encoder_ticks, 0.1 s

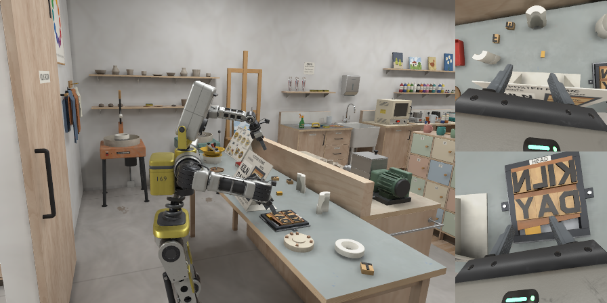R joints 79 12 -98 96 -133 71 78, 486 47 64, 51 15 -85, 28 -96 0, 69. L joints -23 135 20 89 -69 58 14, 532 415 334, 48 19 -86, -5 -97 -25, 70. Torso joints 474. Base. Camera 12 -1454 745, 15 96 -23, 99 -15 2
2952,2187,930,3143,532,2861,2930,69,1790,3585,2273,3065,1260,2707,2208,70,474,0,0,2048

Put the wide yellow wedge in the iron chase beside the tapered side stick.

2977,2193,949,3081,595,2801,2796,76,1791,3585,2273,3065,1259,2707,2207,70,474,0,0,2048
